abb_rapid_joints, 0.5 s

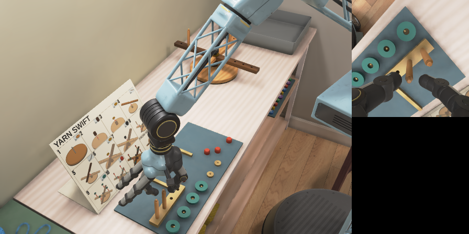R joints -60 51 8 89 -10 41 13, 365 680 120, 0 0 -100, 50 87 0, 26, tips 0 -26 176, 30 123 158, 0 24 178, -30 124 157. Torso joints 581. Base. Camera -171 1125 1006, 55 -52 -65, -69 -73 -1
MoveAbsJ [-60.1,51.3,8.5,88.9,-10.3,40.7,13.4], vmax, fine, tool0;
g_MoveTo 26.1;
Set_thumb [0.0,-25.8,175.9];
Set_index [30.3,123.3,158.3];
Set_middle [0.0,23.6,177.6];
Set_ring [-30.3,124.5,157.2];
Set_torso [580.7];
Set_base [0.0,0.0,0.0];

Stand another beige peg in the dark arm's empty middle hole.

MoveAbsJ [-60.3,52.5,8.3,88.9,-10.5,39.3,13.5], vmax, fine, tool0;
g_MoveTo 11.1;
Set_thumb [0.0,-16.9,175.9];
Set_index [30.3,124.5,157.3];
Set_middle [0.0,16.4,177.6];
Set_ring [-30.3,123.6,157.1];
